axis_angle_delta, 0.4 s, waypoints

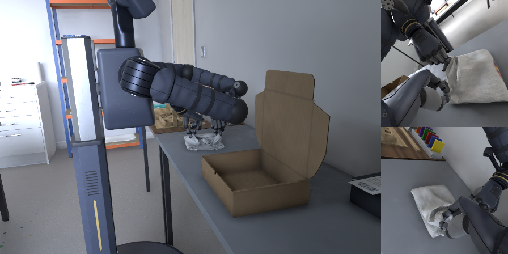R 317 104 62, 0 -1 -100, 93 37 -1, 0, tips 16 41 123, 17 54 124, 7 45 62, -10 43 56, -22 42 51. L 440 83 63, 0 0 -100, 97 25 0, 0, tips 17 -41 123, 18 -55 124, 7 -45 63, -10 -43 56, -22 -42 51. Base. Camera -38 -1119 433, 27 93 -25, 96 -28 -4

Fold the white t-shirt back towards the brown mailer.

right position: -0.4 2.3 2.7; rotation: 0.00 0.00 1.00 2.4; thumb: 0.4 2.9 -1.5; index: 0.5 -2.7 -1.5; middle: 0.0 -0.1 0.1; ring: 0.0 0.0 0.0; little: 0.1 0.0 0.0
left position: 0.9 2.6 2.7; rotation: 0.47 0.84 0.28 0.1; thumb: 0.1 -2.1 -0.9; index: 0.2 1.8 -0.9; middle: 0.0 0.0 0.1; ring: 0.0 0.0 0.0; little: 0.0 0.0 0.0
